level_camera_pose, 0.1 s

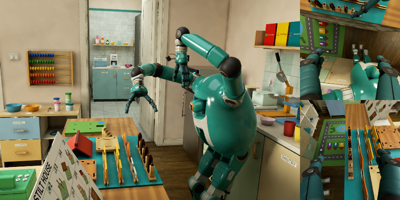R -34 340 1330, 14 70 -70, -98 -1 -20, 126, tips 0 -75 146, 12 74 147, -12 74 147. L 159 196 1371, 0 100 0, -30 0 95, 126, tips 0 75 145, 12 -74 147, -12 -74 147. Base. Camera 578, 1 21 98, 100 -3 0
R491585582514570430402499480126t500500500i500500500m500500500 L540549593500600500470500595126t500500500i500500500m500500500 B500500500

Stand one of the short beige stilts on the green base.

R491587582514570430402499480113t500512500i500488500m500488500
